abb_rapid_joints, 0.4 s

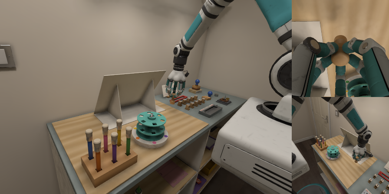R joints 26 32 104 2 43 -148, 539 -228 146, 2 2 -100, -51 86 1, 23, tips 0 -19 146, 18 -6 146, 12 16 146, -12 17 146, -19 -6 146. Torso joints 779. Base. Camera 112 480 420, 64 -69 -35, -71 -70 8
MoveAbsJ [26.2,32.1,104.4,2.1,43.0,-148.2], vmax, fine, tool0;
g_MoveTo 23.3;
Set_thumb [0.0,-19.1,146.1];
Set_index [18.2,-6.0,146.0];
Set_middle [11.6,16.0,146.1];
Set_ring [-11.6,16.5,146.4];
Set_little [-18.9,-5.9,146.4];
Set_torso [779.1];
Set_base [0.0,0.0,0.0];

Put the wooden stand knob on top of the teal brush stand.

MoveAbsJ [17.3,22.8,115.1,1.9,41.6,-156.0], vmax, fine, tool0;
g_MoveTo 8.2;
Set_thumb [0.0,-2.8,137.2];
Set_index [-3.2,1.4,132.6];
Set_middle [-2.3,-2.5,132.6];
Set_ring [2.3,-3.0,132.0];
Set_little [3.4,1.0,132.9];
Set_base [-0.1,-0.1,0.0];
